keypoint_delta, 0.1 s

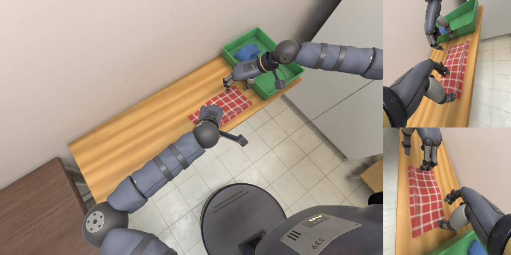R 176 674 417, -4 100 1, -100 -4 4, 54, tips 15 12 125, 24 81 126, 6 81 126, -10 40 66, -21 39 59. L 75 675 261, -1 100 4, -28 4 -96, 54, tips 15 -12 124, 23 -81 126, 6 -81 125, -10 -40 66, -21 -39 59. Base. Camera 751, -1 94 34, 100 1 0

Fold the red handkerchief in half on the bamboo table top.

R480504501509498517503502480t500500500i500500500m500500500r500500499l499500500 L507503511485499495519503491t500500500i500500500m500500500r500499500l500500500 B500500500
